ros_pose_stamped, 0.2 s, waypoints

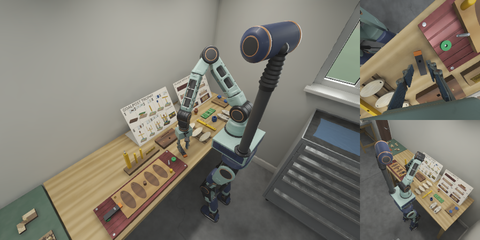R 260 244 59, 1 0 -100, 37 93 0, 43. Base. Camera -223 813 942, 51 -56 -65, -74 -67 0
pose: {position: {x: 0.2603, y: 0.2437, z: 0.0591}, orientation: {x: 0.189, y: 0.982, z: -0.001, w: 0.006}}
gripper: {position: 0.0435}
base: {forward: 0.0000, left: 0.0000, turn_left: 0.000}

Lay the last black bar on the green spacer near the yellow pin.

pose: {position: {x: 0.2638, y: 0.2433, z: 0.0471}, orientation: {x: 0.189, y: 0.982, z: 0.001, w: 0.002}}
base: {forward: 0.0000, left: 0.0002, turn_left: 0.000}
